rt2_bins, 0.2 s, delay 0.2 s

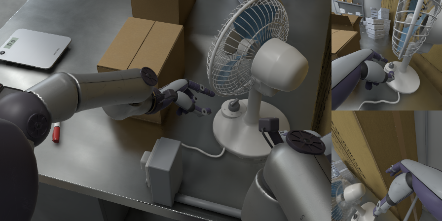R 414 -333 378, 81 16 -56, 28 -95 14, 106, tips 16 -12 136, 28 115 137, 6 116 138, -18 116 134. L 668 -118 119, 1 -68 -73, -100 4 -5, 3, tips 31 -52 133, 28 -115 137, 5 -28 84, -11 -24 77. Camera -117 -203 960, 67 16 -72, 18 -98 -5

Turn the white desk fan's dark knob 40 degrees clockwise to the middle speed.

0 128 128 128 128 128 128 0 128 128 128 128 128 128 128 128 128 128 128 128 115 138 143 122 132 147 247 128 128 128 128 128 128 128 128 128 128 128 128
